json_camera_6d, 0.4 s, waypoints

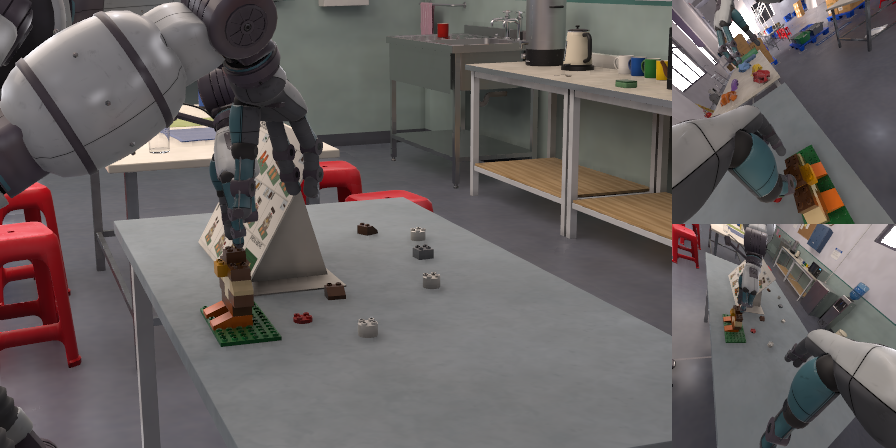R -77 -38 1345, 3 97 22, 43 -21 88, 119, tips 21 -14 152, 30 130 154, 6 130 155. L -161 13 1768, 2 98 19, -30 -18 94, 22, tips 21 -29 153, 22 -87 155, 9 -55 90. Base. Camera 554, -2 -98 -22
{"right": {"position": [-0.077, -0.038, 1.345], "rotation": [-0.900, -0.074, 0.429, 0.435, -0.212, 0.875], "gripper": 0.119, "thumb": [0.021, -0.014, 0.152], "index": [0.030, 0.130, 0.154], "middle": [0.006, 0.130, 0.155]}, "left": {"position": [-0.161, 0.013, 1.768], "rotation": [-0.954, 0.079, -0.288, -0.298, -0.177, 0.938], "gripper": 0.022, "thumb": [0.021, -0.029, 0.153], "index": [0.022, -0.087, 0.155], "middle": [0.009, -0.055, 0.090]}, "base": [0.000, 0.000, 0.000]}

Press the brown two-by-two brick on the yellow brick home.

{"right": {"position": [-0.077, -0.037, 1.345], "rotation": [-0.900, -0.074, 0.429, 0.435, -0.212, 0.875], "gripper": 0.119, "thumb": [0.021, -0.014, 0.152], "index": [0.030, 0.130, 0.154], "middle": [0.006, 0.130, 0.155]}, "left": {"position": [-0.155, 0.023, 1.754], "rotation": [-0.954, 0.084, -0.287, -0.296, -0.140, 0.945], "gripper": 0.021, "thumb": [0.021, -0.030, 0.153], "index": [0.022, -0.087, 0.154], "middle": [0.009, -0.054, 0.093]}, "base": [0.000, 0.000, 0.000]}
